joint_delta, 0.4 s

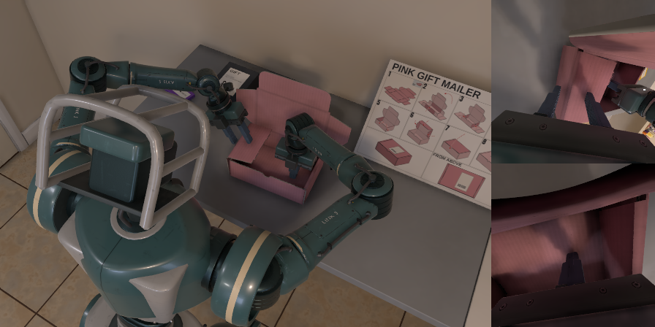R joints 90 29 -105 85 -89 76 -124, 507 -135 875, 0 0 -100, 1 -100 0, 0. L joints 98 30 -109 88 -62 54 -132, 504 39 947, 0 -48 -88, 1 -88 48, 47. Torso joints 389. Base. Camera -262 -360 1964, 54 27 -80, 45 -90 0

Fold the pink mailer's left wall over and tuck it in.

R492496498495500493497501 L557381420454452578596498 B500500500
